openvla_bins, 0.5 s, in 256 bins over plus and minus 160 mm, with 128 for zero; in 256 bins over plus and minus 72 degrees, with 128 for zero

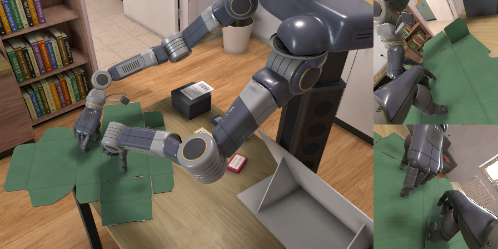R -334 78 1279, -11 80 59, -28 55 -79, 28, tips 16 17 106, 16 77 108, 6 44 74, -10 40 66, -21 39 59. L -222 117 1228, 1 75 66, 37 61 -70, 50, tips 16 -1 124, 16 -88 125, 6 -44 73, -10 -41 65, -21 -40 59. Base. Camera 903, -1 -76 -65

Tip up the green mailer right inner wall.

153 64 145 128 126 124 76 127 128 129 128 128 128 128 128 128 128 128 128 128 128 128 128 128 128 128 128 128 125 128 128 128 128 128 128 128 128 128 128 128 128 128 128 128 128 128 128
